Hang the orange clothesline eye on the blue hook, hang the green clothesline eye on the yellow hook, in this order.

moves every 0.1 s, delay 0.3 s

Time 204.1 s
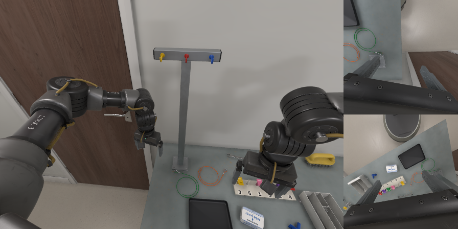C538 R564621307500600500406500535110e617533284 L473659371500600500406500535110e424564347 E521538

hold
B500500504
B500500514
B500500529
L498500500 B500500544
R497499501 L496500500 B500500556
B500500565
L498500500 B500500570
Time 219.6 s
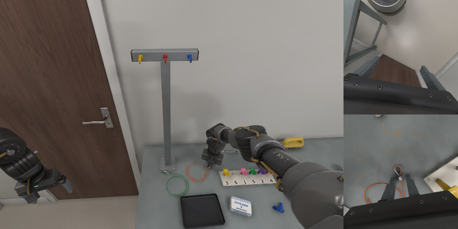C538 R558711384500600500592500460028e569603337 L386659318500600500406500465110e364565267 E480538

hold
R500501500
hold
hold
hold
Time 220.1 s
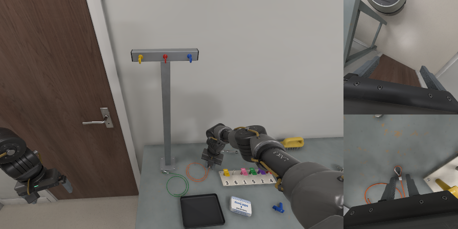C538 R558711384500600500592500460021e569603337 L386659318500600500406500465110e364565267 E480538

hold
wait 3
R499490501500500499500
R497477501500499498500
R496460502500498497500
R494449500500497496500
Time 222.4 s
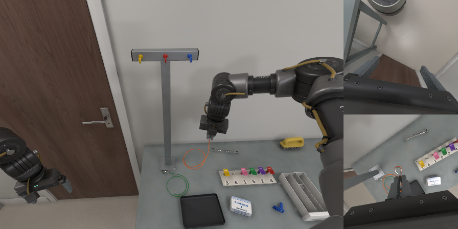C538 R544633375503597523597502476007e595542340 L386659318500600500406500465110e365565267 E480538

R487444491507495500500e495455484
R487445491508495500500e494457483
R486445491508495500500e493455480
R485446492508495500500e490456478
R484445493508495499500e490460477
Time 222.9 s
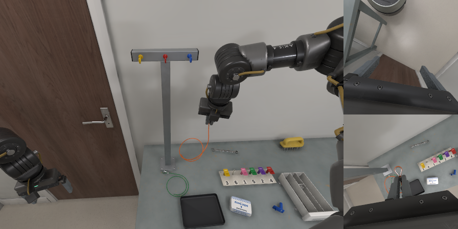C538 R538604370500593536599506485007e594519333 L386659318500600500406500465110e365565267 E480538

R483445493508495499500e488460474
R482446493508495499500e486460472
R481446493508496498500e485463472
R480446493508496498500e485469475
R479447494508496498500e485474476
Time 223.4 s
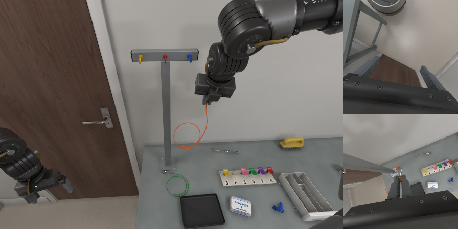C538 R530577366497587549600507494007e589497320 L386659318500600500406500465110e364565267 E480538

R479449495508496498500e485476477
R483457496507496498500e486481480
R488469496505498499500e490486485
R494484498
R498494500
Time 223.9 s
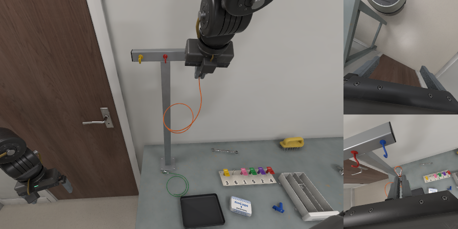C538 R520550363495580560600504503007e581484308 L386659318500600500406500465110e365565267 E480538

R500500501500499500500
hold
R500500500
hold
hold
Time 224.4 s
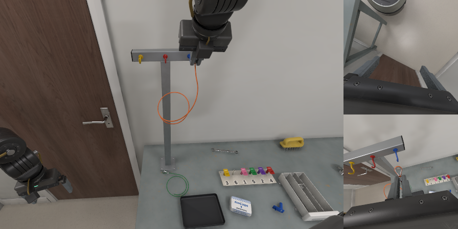C538 R518544362495578563600503504007e580482306 L386659318500600500406500465110e364565267 E480538

hold
hold
hold
hold
R499502510
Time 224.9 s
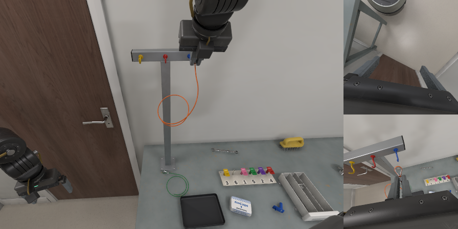C538 R518544362495578563600503504007e580482306 L386659318500600500406500465110e365565268 E480538

R498505520
R498508526
R499510525
R500509516
R500508506
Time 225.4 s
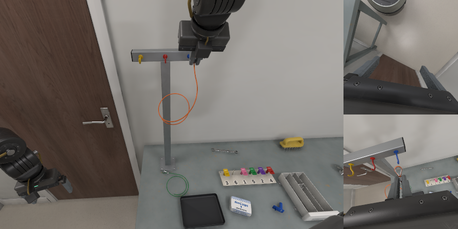C538 R517545368495578562600503505007e579485310 L386659318500600500406500465110e364565268 E480538

R500506499
R500507497
R500507499
R500508501
R500508503
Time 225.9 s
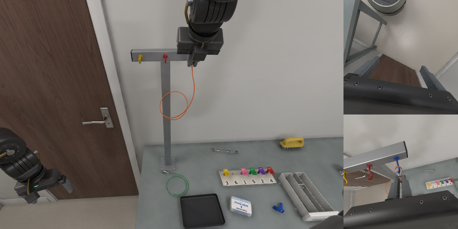C538 R517549373495578563600503504007e578487313 L386659318500600500406500465110e364565268 E480538

R500507504
R500504503
hold
hold
hold
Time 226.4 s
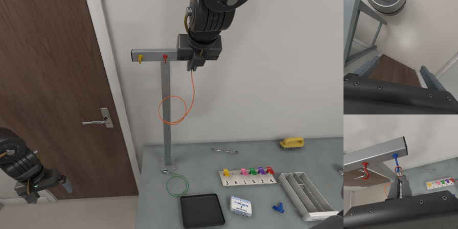C538 R517553374495578563600503504007e578489315 L386659318500600500406500465110e364565267 E480538

hold
hold
hold
hold
hold
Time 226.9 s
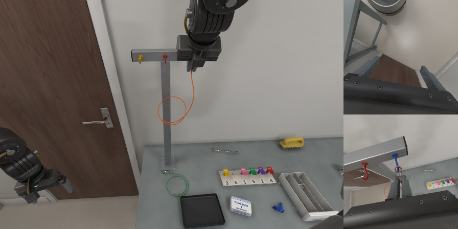C538 R517553374495578563600503505007e578489315 L386659318500600500406500465110e364565267 E480538

hold
hold
hold
hold
hold
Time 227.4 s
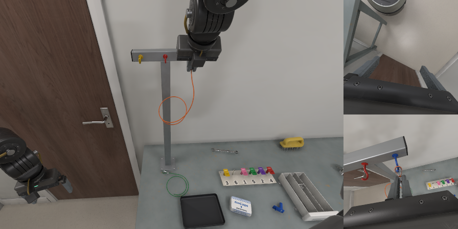C538 R517553374495578563600503504007e578489315 L386659318500600500406500465110e364565267 E480538

hold
hold
R500500500500500500521
hold
hold
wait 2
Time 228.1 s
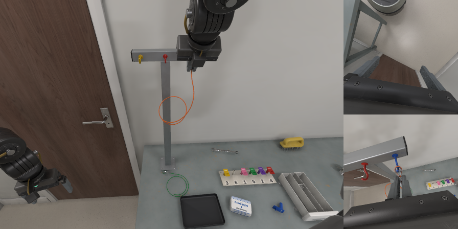C538 R517553374495578563600503504007e578489315 L386659318500600500406500465110e364565267 E480538

hold
R500509492
R500520484499500500500e500501501
R500535478497499499500e497504506
R500546477497498498500e493509512
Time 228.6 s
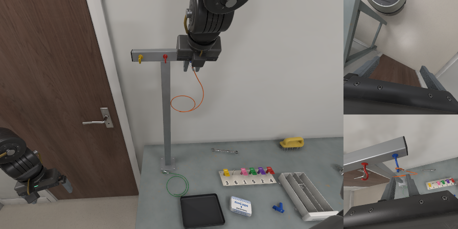C538 R517553374495578563600503505028e578489315 L386659318500600500406500465110e364565267 E480538

R500554479496498498500e489515518
R499557483496499499500e485519521
R499558486496499499500e482522524
R500559488496499498500e479526525
R500559490496499498500e477529526
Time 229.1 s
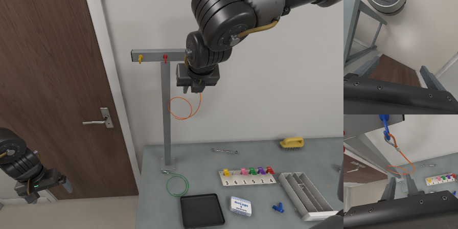C538 R517572364495580560600501506028e575492320 L386659318500600500406500465110e364565268 E480538

R500558491496499498500e477533526
R500559492496499498500e477537525
R500559493496499498500e478539523
R500559494496499498500
R500558495496499498500
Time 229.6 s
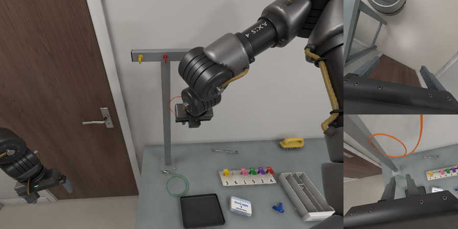C538 R516602359497584554600499508028e564506333 L386659318500600500406500465110e365565267 E480538

R500558495495499498500e496557522
R500558496495499498500
R501559497494499499500
R501560498493498499500e510558510
R502558499491498499500e517557507
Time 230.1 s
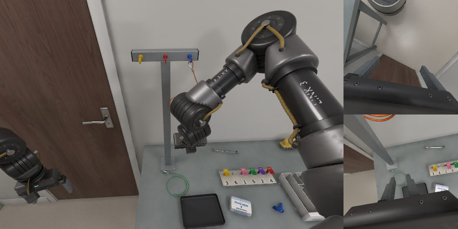C538 R516635355500589546599495510028e556536346 L386659318500600500406500465110e365565267 E480538

R502559500490498499500e519558503
R502558502489498500500e519554499
R503559503488497500500
R503557505487497500500
R503558506486497500500
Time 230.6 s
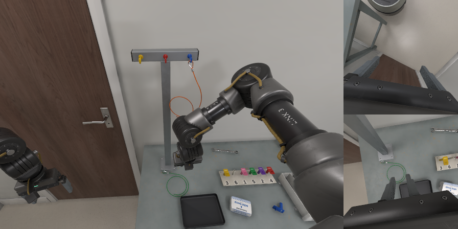C538 R517662355501594535599494513028e560559349 L386659318500600500406500465110e365565267 E480538

R504557507486497501500
R506554508487497501500
R507544508490497501500e495535490
R506531506493498502500
R504516503496499501500
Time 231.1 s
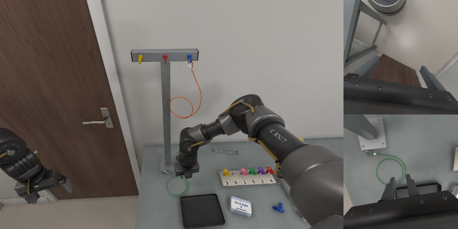C538 R519696358501600509598497519028e561585345 L386659318500600500406500465110e365565267 E480538

hold
hold
hold
R500500500
R501502500
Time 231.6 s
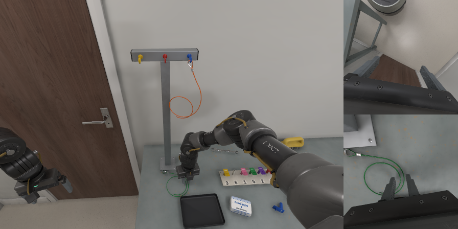C538 R521707360500600500598500522028e560592343 L386659318500600500406500465110e364565267 E480538

R501504500
R502505500
R502506500
R502506500
R501506500
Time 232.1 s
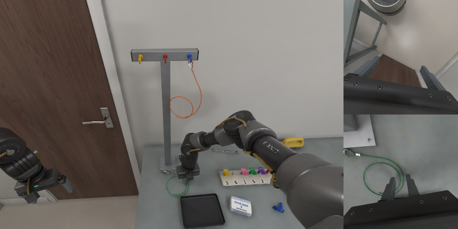C538 R521707360500600500598500522028e560593342 L386659318500600500406500465110e364565267 E480538

R501505501
R500506500
R500506500
R500506499
R500507500
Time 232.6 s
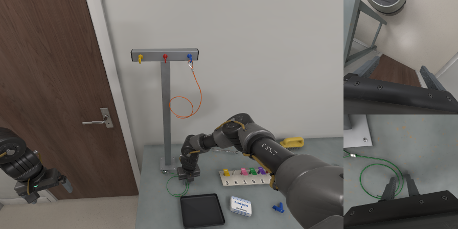C538 R522711360500600500598500522028e559595341 L386659318500600500406500465110e364565267 E480538

R500500500
hold
hold
hold
hold
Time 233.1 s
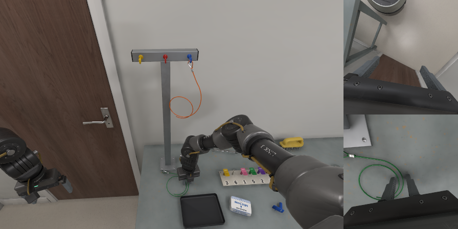C538 R522711360500600500598500522028e559596342 L386659318500600500406500465110e364565268 E480538

hold
R500500500500500500472
R500501500
hold
hold
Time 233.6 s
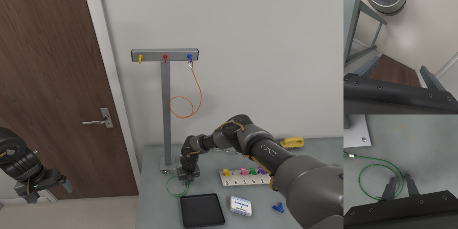C538 R522711360500600500598500522028e559596341 L386659318500600500406500465110e364565268 E480538

hold
hold
hold
hold
hold
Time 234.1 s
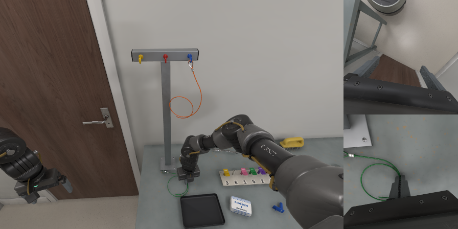C538 R522711360500600500598500522003e559596341 L386659318500600500406500465110e365565267 E480538

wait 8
R495500496500499500500
R489498493499498500500
R481496487499496500500
R477496484500496500500
R477498478500495500500
R480501476500495500500
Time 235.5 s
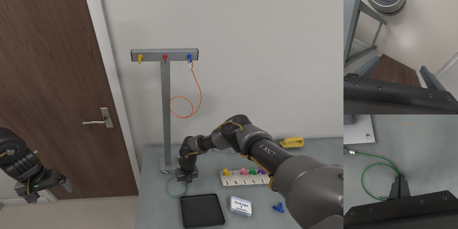C538 R518711357500600500597500524003e556596341 L386659318500600500406500465110e364565267 E480538

R486503479500496500500
R490503484500497500525
R495501491
hold
hold
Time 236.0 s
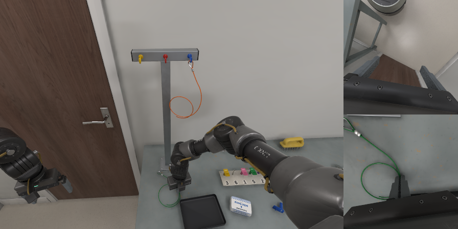C538 R510711348500600500595500531003e552597340 L386659318500600500406500465110e365565267 E480538

hold
hold
R500490501500498500500
R499481501500494500500
R492479505500489501500
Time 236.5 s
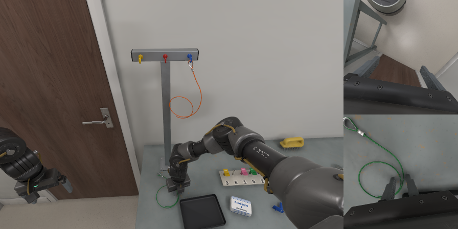C538 R509711346500600500595500532028e551597340 L386659318500600500406500465110e364565267 E480538

R486485509500485501500
R480491513500483500500
R478496514501483500500
R478499514501483500500e477500496
R478500514501482501500e477503495
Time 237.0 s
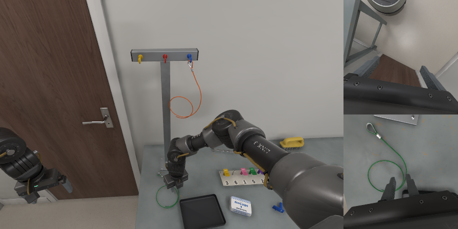C538 R503703350499600500587501550028e547591342 L386659318500600500406500465110e364565268 E480538

R478501516501482501500e475503493
R478502517501482501500
R478504520501483501500
R479505522501484500500
R485507524501488500500e469517482
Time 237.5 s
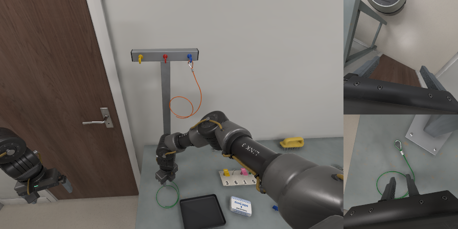C538 R493703357498600501569500572028e538591340 L386659318500600500406500465110e364565267 E480538

R491508522500493500500e474519478
R497506514e484514485
R499501506e494505493
R501500502501500500500e501500499
Re501500499
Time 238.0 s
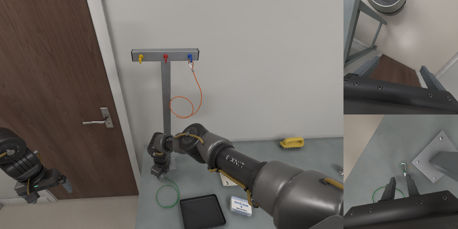C538 R486706368498600500552501585028e521598330 L386659318500600500406500465110e365564267 E480538

hold
hold
hold
R501501500
R502503500500499500500
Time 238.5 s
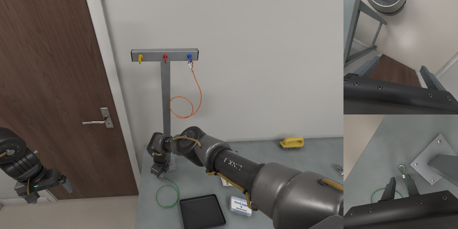C538 R486707368498600501552500585028e521599330 L386659318500600500406500465110e365565267 E480538

R503504500
R503505501500498500500
R503505502
R502506501
R502506500500499499500
R501506499
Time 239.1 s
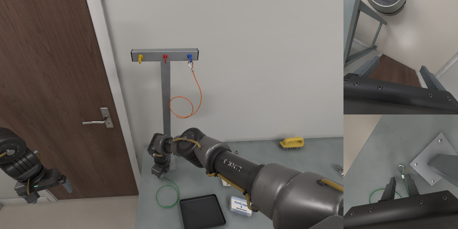C538 R487708368498600501551500586028e520600329 L386659318500600500406500465110e364565267 E480538

R500506500
R500506500
R500507500
R500500500
hold
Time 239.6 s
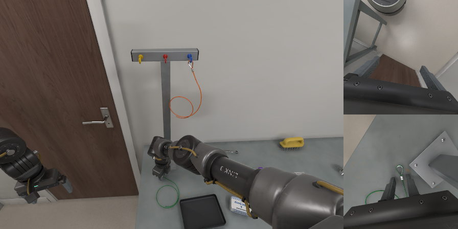C538 R487711369499600501550500587028e517604325 L386659318500600500406500465110e365565267 E480538

hold
hold
hold
hold
R500500500500500500472
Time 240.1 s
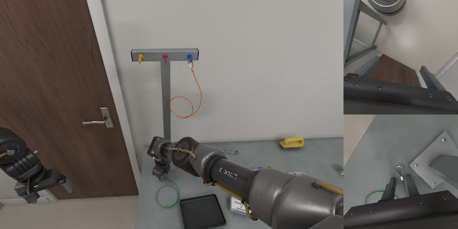C538 R487711368499600501550500587028e517605324 L386659318500600500406500465110e364565267 E480538

hold
R500501501
hold
hold
hold
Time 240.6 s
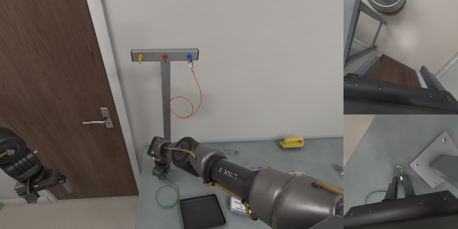C538 R487711369499600501550500587008e517605324 L386659318500600500406500465110e364565267 E480538

hold
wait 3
R497491495499501499500
R494480489498502497500
R490463485498504496500
R488453481498505495500
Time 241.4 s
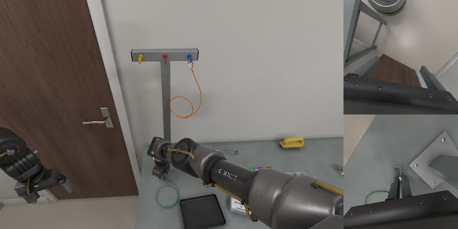C538 R487711369499600501550500587007e516605324 L386659318500600500406500465110e364565268 E480538

R488444483500505496500e510453525
R490444484500506497500e509455520
R492442487501507499500
R494442490502507500500
R497442494504508501500
